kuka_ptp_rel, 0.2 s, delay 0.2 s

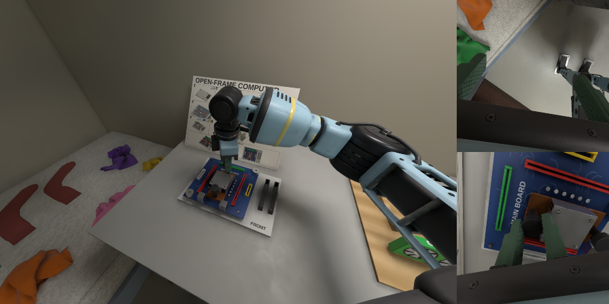R joints 115 18 -76 83 82 -101 156, 563 -70 82, 0 0 -100, -100 5 0, 23. L joints 126 94 -85 124 -85 97 -150, 358 460 103, -1 0 -100, 0 -100 0, 110. Torso joints 335. Base. Camera 220 -14 443, 74 -13 -66, -17 -99 0

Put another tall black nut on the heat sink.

R: PTP_REL {A1 -0.09, A2 -0.01, A3 0.18, A4 -0.25, A5 0.26, A6 -0.07, A7 0.27}
R: GRIP(38.3)
